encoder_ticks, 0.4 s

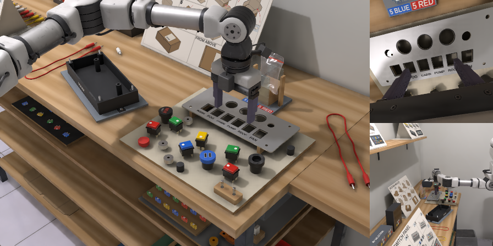R joints -15 92 89 87 88 92 110, 737 -272 64, 0 1 -100, -4 -100 -1, 89. Torso joints 633. Base. Camera -36 -823 736, 59 54 -60, 66 -75 -4
1877,3100,3060,3043,3045,3091,3296,89,633,0,0,2048

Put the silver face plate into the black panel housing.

1871,3080,3081,3052,3064,3070,3300,89,633,0,0,2048
